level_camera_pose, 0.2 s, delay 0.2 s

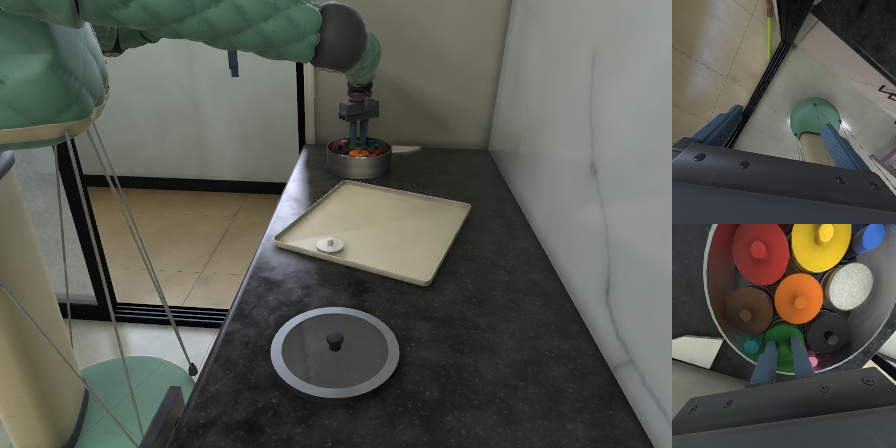R 68 459 1362, 0 100 0, -86 0 -51, 21. L -306 275 1489, 0 100 0, 24 0 -97, 110. Base. Camera 515, 0 47 88, 100 0 0
R517615591500600500414500449021 L423569622500600500524500403110 B500500500

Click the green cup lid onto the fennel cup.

R516609589500600500414500449021 L423568622
